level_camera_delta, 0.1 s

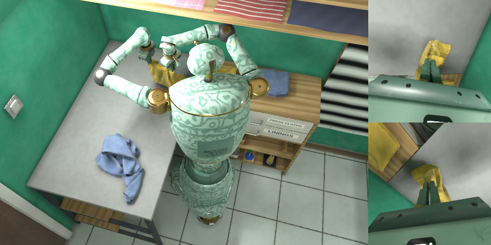R -94 1256 1161, 5 99 12, -67 12 -73, 5. L -228 1257 1225, 5 99 12, 41 -13 90, 3. Base. Camera 1501, -2 84 54, 100 2 0

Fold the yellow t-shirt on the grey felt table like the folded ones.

R492516485497498500495 L492514485497501501502 B500500500
